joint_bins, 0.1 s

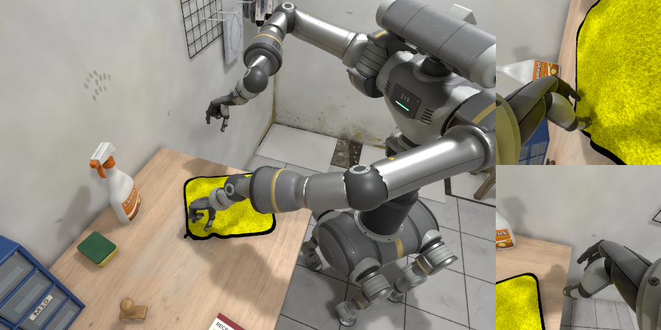R joints 126 60 -122 116 -128 76 -46, 611 -297 1061, 37 20 -91, 47 -88 0, 33, tips 12 8 105, 12 71 105, 5 36 63, -8 34 55, -18 33 50. L joints 96 2 -116 54 67 -29 8, 751 -61 898, 38 25 -89, -53 85 1, 22, tips 13 -16 104, 13 -63 105, 5 -37 63, -8 -34 55, -18 -33 50. Torso joints 247. Camera 804 466 1653, -26 -66 -71, -92 38 -1

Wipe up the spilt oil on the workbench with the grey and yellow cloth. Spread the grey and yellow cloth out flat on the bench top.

128 128 128 128 128 128 128 104 128 128 128 128 128 128 128 128 128 128 128 128 128 128 128 128 128 128 128 128 128 128 69 128 128 128 128 128 128 128 128 128 128 128 128 128 128 128 128
